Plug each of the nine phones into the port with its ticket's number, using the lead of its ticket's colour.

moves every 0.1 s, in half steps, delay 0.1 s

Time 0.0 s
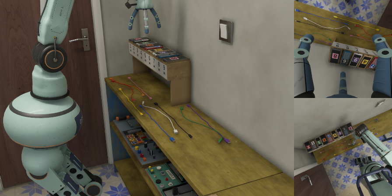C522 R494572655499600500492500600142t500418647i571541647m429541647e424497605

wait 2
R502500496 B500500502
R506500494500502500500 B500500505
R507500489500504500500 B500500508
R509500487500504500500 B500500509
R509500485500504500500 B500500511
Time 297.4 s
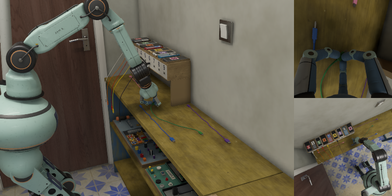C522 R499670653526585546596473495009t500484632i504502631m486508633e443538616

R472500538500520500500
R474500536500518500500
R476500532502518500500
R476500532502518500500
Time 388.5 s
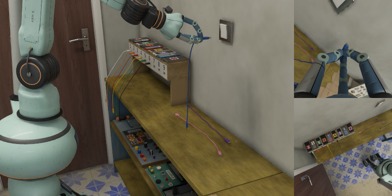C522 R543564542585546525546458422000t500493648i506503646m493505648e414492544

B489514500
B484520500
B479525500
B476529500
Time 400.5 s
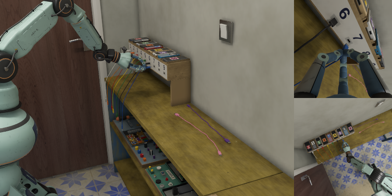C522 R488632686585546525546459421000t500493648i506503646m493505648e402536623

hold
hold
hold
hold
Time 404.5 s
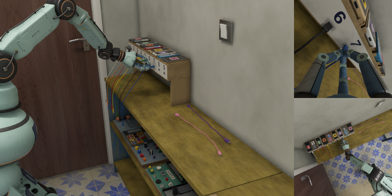C522 R494631688585547525546459422000t500493647i504502645m492505648e405540623

Rt500509495i493496496m512492493
hold
R508504501t500503497i498499498m507496495
R502504500t500493499i507505501m497501498
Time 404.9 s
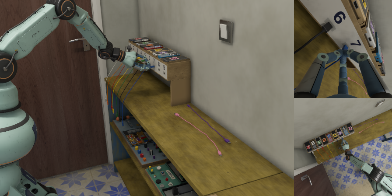C522 R494631688585547525546459421000t500493647i505502645m492505647e405539623

R502502500t500488499i512508501m491505499
Rt500488500i513508502m491505500
R498498498i514509503m492504500
R494496496i505503501m497502500
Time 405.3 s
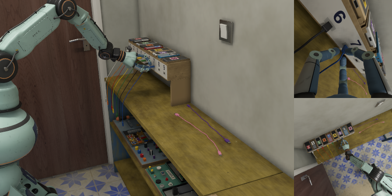C522 R494632688585547525546459421023t500480646i517510646m483509646e405539623

R488486495
R479474491t500501500i499499500
R467462484t500501500
R457454479
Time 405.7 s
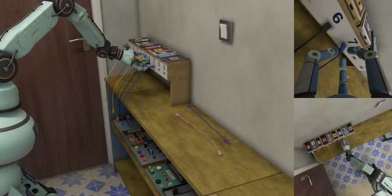C522 R490626686585547525546458422025t500480646i518510646m483510646e402533621

R446442478
R444432478
R451432481
R463440484
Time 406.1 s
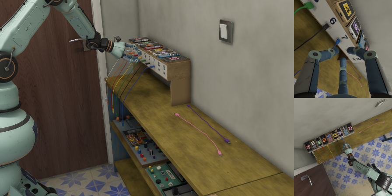C522 R478613681585546525546458422024t500480646i518510646m483510646e393520614

R482466493
R496490498
hold
hold
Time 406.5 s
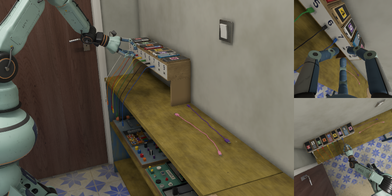C522 R476608680585547525546458422024t500480646i518510646m483510646e391516612

R500500500t500499501m499500501
Rt500489504i509505504m491505504
Rt500469506i526516506m473515506
Rt500454503i543525502m458525502
Rt500452496i543525496m457525496
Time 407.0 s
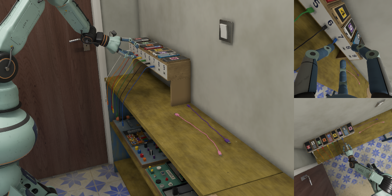C522 R476608680585547525546458422082t500450653i542524653m458524653e391517612

hold
Rt500484495
Ri505503498
hold
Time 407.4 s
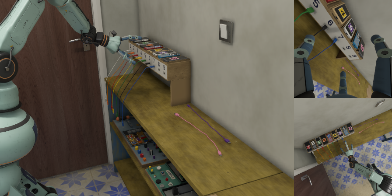C522 R476608680585547525546458422142t500418647i570540647m430541647e391517612

hold
Rt500508501i494497500m506497500
Rt500514501i490494500m510494500
Rt500512500i491494500m509494500
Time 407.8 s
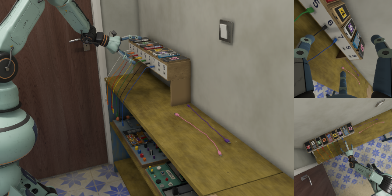C522 R476608680585547525546458422133t500426647i564537647m436537647e391517612

Rt500508499i491495499m509495499
Rt500505499i491495499m509495499
Rt500505500i491495500m509495500
Rt500506500i490494500m510494500
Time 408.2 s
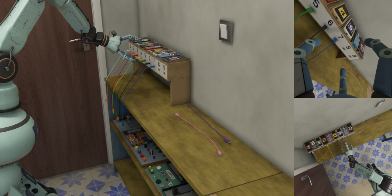C522 R476608680585547525546458422109t500435647i553531646m447531646e391517612

Rt500507500i489494500m511494500
Rt500508500i490494500m510494500
Rt500508500i490494497m510494497
Rt500508500i490494493m510494493
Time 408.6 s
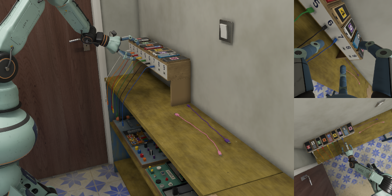C522 R476608680585547525546458422083t500445647i540523646m460523646e391517612

Rt500508500i490494490m510494490
Rt500508500i489494489m511494489
Rt500512494i490494493m510494493
Rt500512490i490495496m509495496
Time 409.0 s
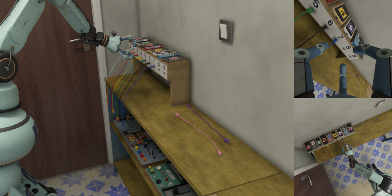C522 R476608680585547525546458422054t500456645i527515634m474515634e391517612

Rt500512488i492495499m508495499
Rt500511491i495497499m505497499
Rt500509496i497498500m503498500
Rt500507499
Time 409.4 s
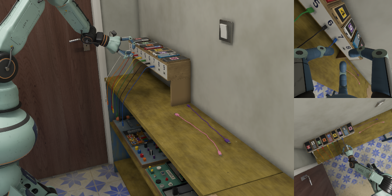C522 R476608680585547525546458422033t500472633i519511633m481511633e391517612

Rt500505500
Rt500505500
hold
hold
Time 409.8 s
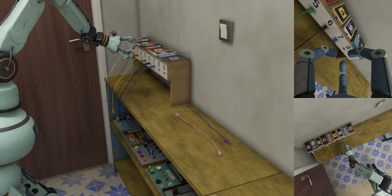C522 R476608680585547525546458422027t500478633i518511633m481511633e391517612

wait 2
B501498500
B502494500
B503491500
B504487500
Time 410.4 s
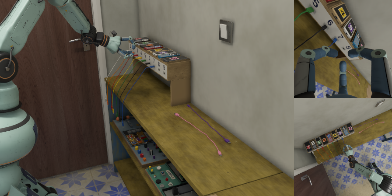C522 R477608679585547525546458422027t500478633i518511633m481511633e392517611

R500500500 B505484500
B506481500
B507478500
B507475500
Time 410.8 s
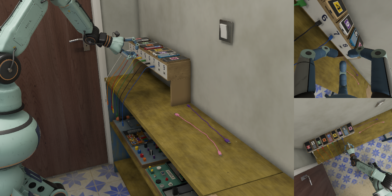C522 R482608674585547525546458422027t500478633i518511633m481511633e398517604

B508472500
B509470500
B510467500
B510466500
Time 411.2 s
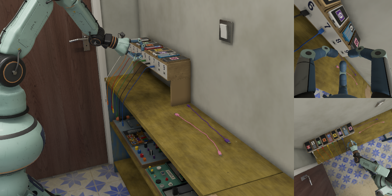C522 R491608664585547525546458422027t500478633i518511633m481511633e407517594

B511464500
B512462500
B512461499
B512462499
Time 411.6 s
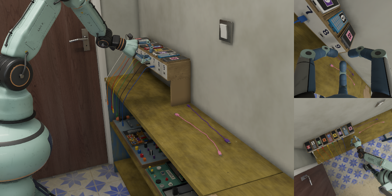C522 R502608652585547525546458422027t500478633i518511633m481511633e418517582

B512461500
B511461500
B511461500
B512462500
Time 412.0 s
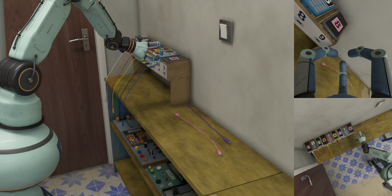C522 R514608638585547525546458421027t500478633i518511633m481511633e430517569

B512463500
B511465500
B510466500
B509468500
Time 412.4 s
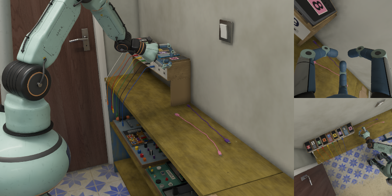C522 R525608626585547525546458421027t500478633i518511633m481511633e441517557

B509470500
B508473500
B508476500
B507479500
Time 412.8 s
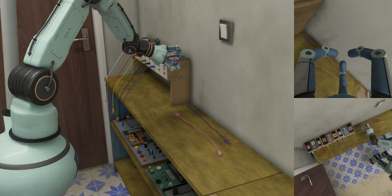C522 R534608616585547525546458421027t500478633i518511633m481511633e449517547

B505483500
B504485500
B503489500
B502492500
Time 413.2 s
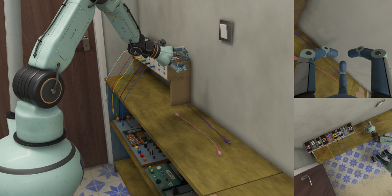C522 R539608611585547525546458421027t500478633i518511633m481511633e454517542

hold
hold
hold
hold
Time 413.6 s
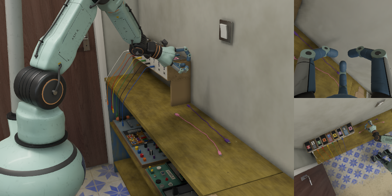C522 R540608610585547525546458421027t500478633i518511633m481511633e454517542

hold
hold
R500492500
R500484500498498500500
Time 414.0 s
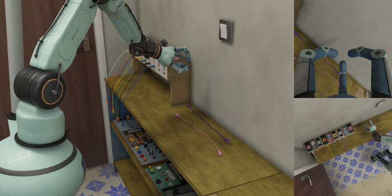C522 R540608610585547525546458421027t500478633i518511633m481511633e454516541

R502480496494496498500
R504482494492494497500
R505488492486488497500
R507492489482484495500
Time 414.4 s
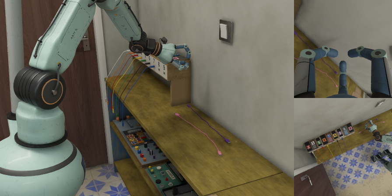C522 R540604609585547526548454425027t500478633i518511633m481511633e454514539

R509502485478480495500
R511514483474478494500
R511518483472478494500
R511520483472478494500
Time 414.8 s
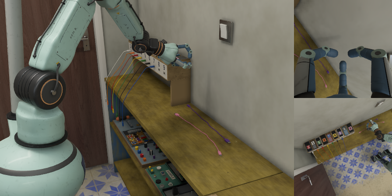C522 R542606606582548530556440443027t500478633i518511633m481511633e455513536

R511520483472476494500
R511522483473476492500
R511520481473476492500
R511520483472476494500
